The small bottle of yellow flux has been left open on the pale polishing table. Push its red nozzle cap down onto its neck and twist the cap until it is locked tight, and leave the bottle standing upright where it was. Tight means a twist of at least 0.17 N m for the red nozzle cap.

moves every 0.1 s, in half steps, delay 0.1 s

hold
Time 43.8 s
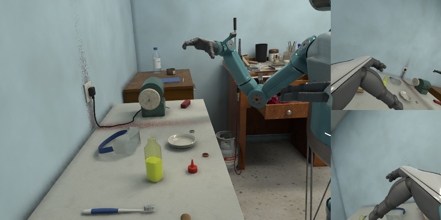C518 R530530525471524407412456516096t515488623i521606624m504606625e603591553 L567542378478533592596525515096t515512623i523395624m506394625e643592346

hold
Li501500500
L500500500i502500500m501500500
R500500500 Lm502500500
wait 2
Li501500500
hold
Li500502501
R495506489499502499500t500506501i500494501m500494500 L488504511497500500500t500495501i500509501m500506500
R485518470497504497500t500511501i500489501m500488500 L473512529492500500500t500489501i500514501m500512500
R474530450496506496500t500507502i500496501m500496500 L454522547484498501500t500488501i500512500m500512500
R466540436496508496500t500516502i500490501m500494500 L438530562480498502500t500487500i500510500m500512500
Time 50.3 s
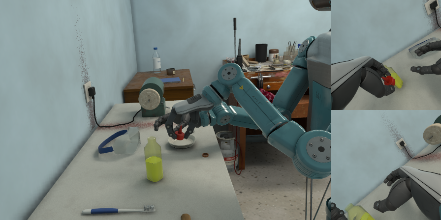C518 R491586458435516425424496565060t515510625i521584626m504586625e604601506 L500578431473596508594525522023t515474624i524435626m506437625e575575382

R504530432m500501500e493490473 L438472487506464497500
R499534421e487482463 L442486489504466493500t501488497i499506498
R489528425e477472461 L451498489503470489500t501487497i499507498m500506498
R483520442e472470468 L463506491502476487500t501486497
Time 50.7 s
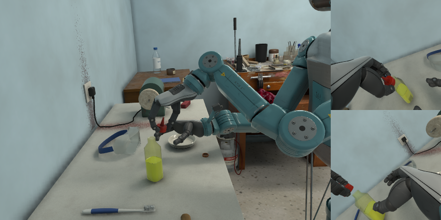C518 R492591446435516425424496565065t515507625i521587626m504587625e603599501 L488571428472596506586522546022t515474624i524435626m506437625e568566392

R482512461e475472477 L477508494502484490500
R488506479 L489506497500492494500t501488497i499506498m500505498
R495502491 Lt501491498i499505498
hold
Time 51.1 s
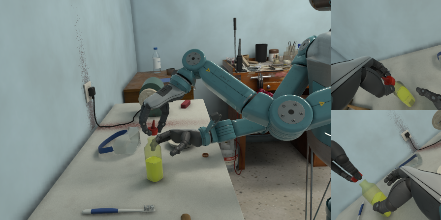C518 R488594437435515425424496565065t515507625i521587626m504587625e598593496 L483573427479598504581515557022t515473624i524435625m506437625e566560398

L501500501501500501500t501490498
hold
hold
hold
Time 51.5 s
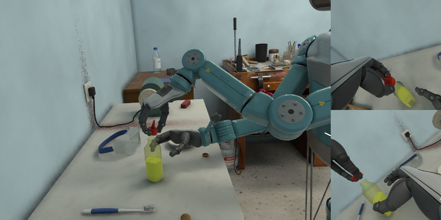C518 R488594436435516425424496565065t515507625i521587626m504587625e598593495 L483573427479598504580515558023t515474625i523435625m506437625e566560398

R494498494 L499510499499500499500
R490498487500498500500e484486498 L499516499497500497500
R483500477e473474495 L499518499
R478504474e466464488 L499514501
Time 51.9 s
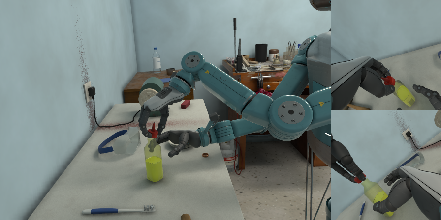C518 R487594435436516425424496564065t515507625i521587626m504587625e597592495 L482575426480598503580515557023t515474625i523435625m506437625e566560398

R478502471e466460482 L496510501
R481504474t500502500i500498500m500497500e471460484 L493506501499500496500
R486504483t500504500i500496500m500495500e478466485 L490504501499500487500
R490502490i500496500m500495500e485474490 L493504501498500477500
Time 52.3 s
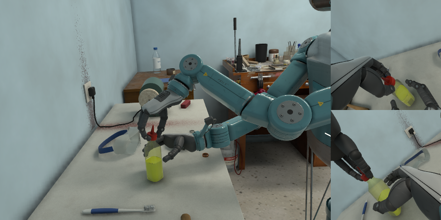C518 R483595429436515425423496564063t515508625i521586626m504586625e590584492 L481577427482598502581513557023t515474625i523435625m506437625e566560399

Rt500503500i500495500m500495500 L494506500495500474500
Rt500503500i500495500m500495500 L496510501496500476500
R499500499t500503500i500495500m500495500 L499506501497500486500
Rt500504500i500495500m500495500 L500502500500500494500
